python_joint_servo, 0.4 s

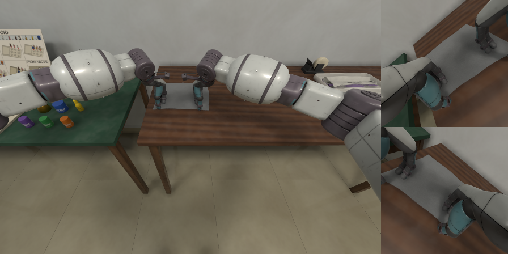R joints 105 31 -80 90 56 -76 54, 830 -42 826, -19 -1 -98, 98 10 -19, 40, tips 21 28 153, 30 88 155, 6 88 154. L joints 111 42 -88 91 63 -67 49, 835 160 827, -19 2 -98, -97 11 20, 40, tips 21 -28 153, 30 -88 155, 6 -88 155. Torso joints 374. Base. Head 0 49. Camera 232 0 1321, 66 0 -75, 0 -100 0
right.servo_j([1.836, 0.539, -1.391, 1.572, 0.969, -1.319, 0.946])
right.gripper.move(0.040)
right.move_thumb(0.021, 0.028, 0.153)
right.move_index(0.030, 0.088, 0.155)
right.move_middle(0.006, 0.088, 0.154)
left.servo_j([1.945, 0.726, -1.543, 1.596, 1.103, -1.174, 0.848])
left.gripper.move(0.040)
left.move_thumb(0.021, -0.028, 0.153)
left.move_index(0.030, -0.088, 0.155)
left.move_middle(0.006, -0.088, 0.155)
torso.move(0.374)
base.move(0.000, 0.000, 0.000)
head.move(0.003, 0.849)

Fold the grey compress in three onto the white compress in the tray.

right.servo_j([1.819, 0.604, -1.401, 1.738, 0.950, -1.363, 1.039])
right.move_index(0.030, 0.089, 0.155)
right.move_middle(0.006, 0.087, 0.154)
left.servo_j([1.938, 0.801, -1.555, 1.769, 1.065, -1.206, 0.947])
left.move_index(0.029, -0.088, 0.154)
torso.move(0.373)
head.move(0.004, 0.848)
